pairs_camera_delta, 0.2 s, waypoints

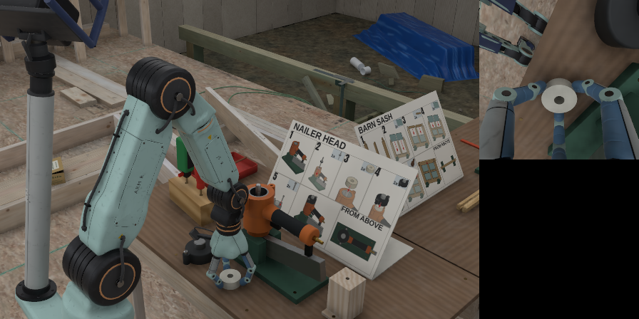R -25 299 1453, 1 88 48, 74 -33 59, 48, tips 0 -31 146, 27 16 146, -29 17 146. Base. Camera 971, -1 -88 -48

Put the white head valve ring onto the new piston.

position x=+0 y=-43 z=-23 grip=-15 thumb thumb_x=+0 thumb_y=+12 thumb_z=-4 index index_x=-16 index_y=-10 index_z=-7 middle middle_x=+16 middle_y=-9 middle_z=-6 | base forward=+0 left=+0 turn_left=+0.0
